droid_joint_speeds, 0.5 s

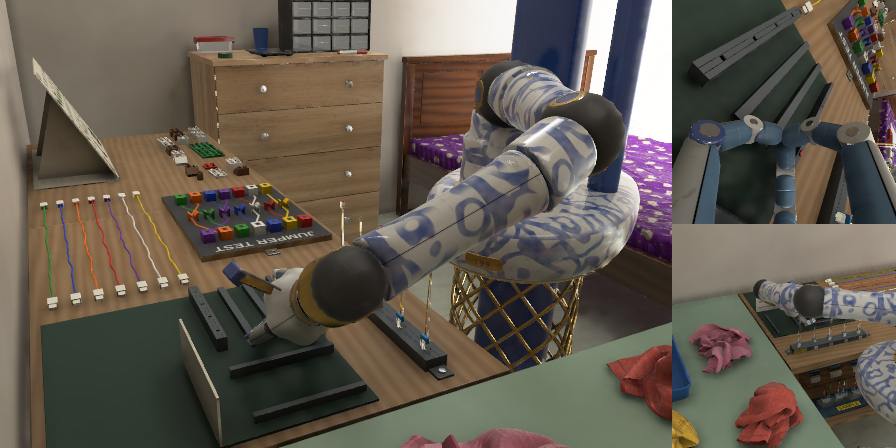R joints -36 86 -65 74 21 75 172, 513 -148 24, -43 -70 -57, -90 27 35, 2, tips 0 -10 133, 5 3 132, -8 6 134. Torso joints 481. Camera 1073 298 430, -79 -50 -36, -54 84 1

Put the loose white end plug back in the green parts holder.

[-0.02, 0.05, -0.06, 0.00, 0.08, 0.01, -0.05, 1.00, 0.000, 0.000, 0.000, 0.000, 0.000, 0.000, 0.000, 0.000, 0.000, -0.002]
